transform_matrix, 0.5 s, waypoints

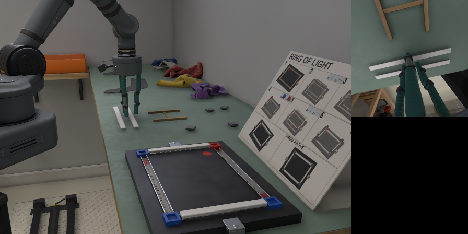R 535 -9 27, 1 0 -100, -26 -97 0, 35. Base. Camera -425 -749 381, 83 47 -30, 50 -87 0
matrix: 0.967 -0.256 0.006 0.535 -0.256 -0.967 0.000 -0.009 0.006 -0.002 -1.000 0.027; gripper: 0.035
base: 0.000 0.000 0.000

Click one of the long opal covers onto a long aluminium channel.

matrix: 0.967 -0.256 0.007 0.535 -0.256 -0.967 0.000 -0.009 0.007 -0.002 -1.000 0.019
